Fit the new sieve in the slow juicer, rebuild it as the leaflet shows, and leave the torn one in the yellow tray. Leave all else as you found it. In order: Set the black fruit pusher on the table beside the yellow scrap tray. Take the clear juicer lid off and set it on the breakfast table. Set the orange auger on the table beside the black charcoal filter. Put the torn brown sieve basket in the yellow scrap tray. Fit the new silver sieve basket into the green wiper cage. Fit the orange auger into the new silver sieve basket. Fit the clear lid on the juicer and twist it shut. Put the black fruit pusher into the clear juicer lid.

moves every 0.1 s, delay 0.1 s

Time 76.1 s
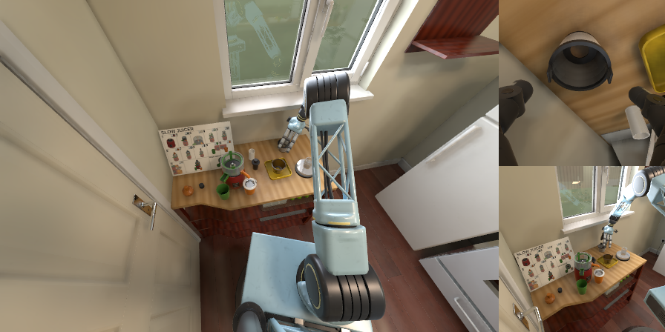C553 R561698460470595508467497406116t500429676i530624657m500568678r470624657e552568365

R495516500501499501500t500505500m500494500
R495521500t500505500
R499518500500499500500m500494500
R501511500t500502500m500494500
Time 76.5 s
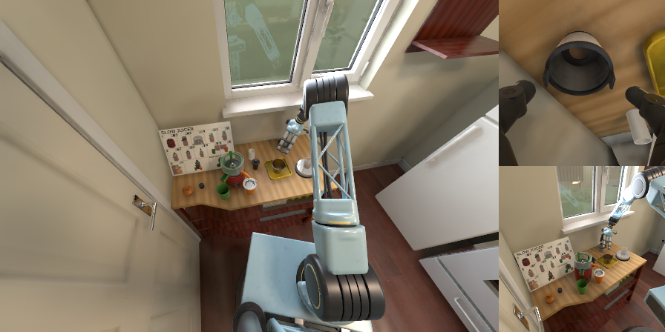C553 R559704461470595508468498405106t500433676i530624657m500563678r470625657e552572366

R500504500t500502500m500494500
Rt500504500m500494500
R500500499t500504500m500494500
Rt500505500m500495500
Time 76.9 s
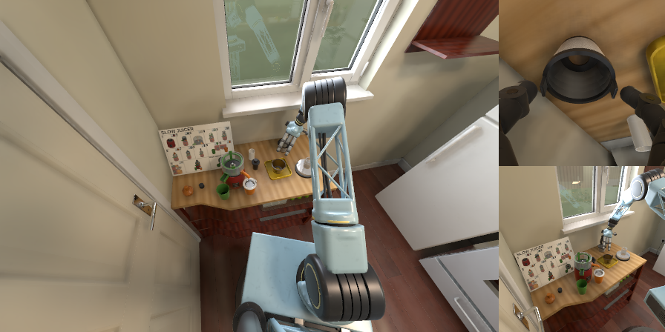C553 R559706461470595508469498405097t500435676i530624657m500556678r470625657e552572367

Rt500504500m500495500
Rt500504500m500495500
Rt500504500m500495500
Rt500502500m500496500
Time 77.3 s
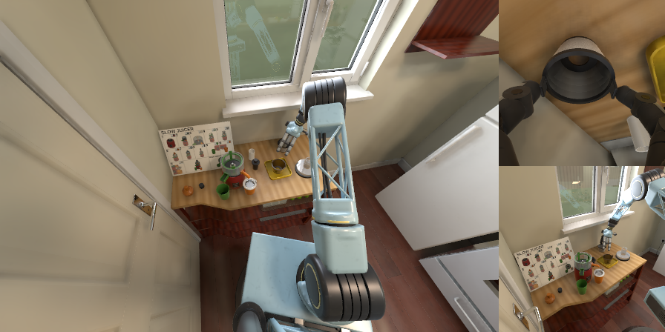C553 R560707460470595508469498405088t500439676i530624657m500551678r470625657e552572367

Rt500508500i500495504m500488499r500495504
Rt500514500i500493506m500479497r500493506
Rt500516500i500493506m500476497r500493506
Rt500518499i500492506m500475496r500492506
R500494500i500492506r500492506
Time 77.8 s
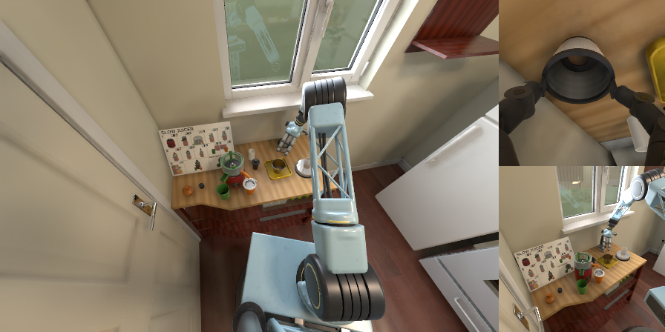C553 R560707460470595508469498405085t500441676i530617664m500549678r470617663e552572367

R500484500i500492506r500492506
R500475500i500492505r500492505
R501472500i500492505r500492505
R501479500i500492505r500492505
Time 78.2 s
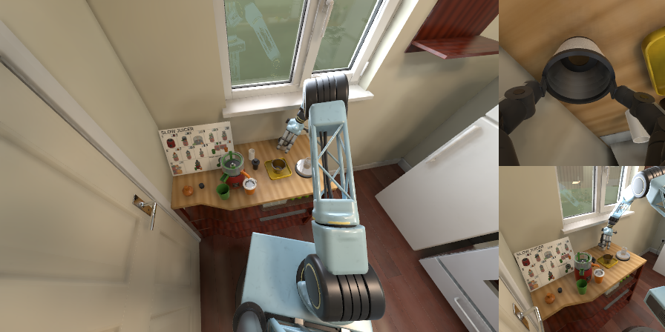C553 R560699461470595508468498405085t500441676i530606670m500549678r470607670e552568365

R500489500i500492504r500492505
hold
hold
Ri500495502r500499500
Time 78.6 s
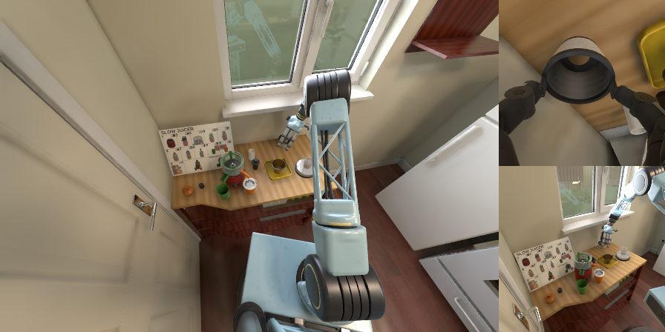C553 R560696460470595508469498405085t500441676i530598675m500549678r470599675e551566364

R499499499500499500500
R495492496500495500500
R488483491500489500500r500498501
R481475486500484500500
R476472482500481500500
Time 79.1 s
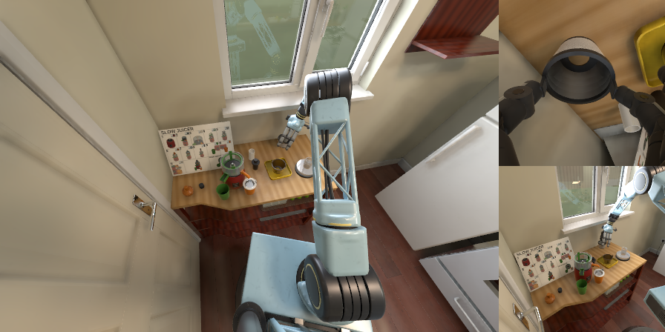C553 R557692458469595505478498402085t500441676i530595676m500549678r470598675e550562361

R474472480500480500500
R473472479500479500500
R472473478499479500500
R471473479499479500500
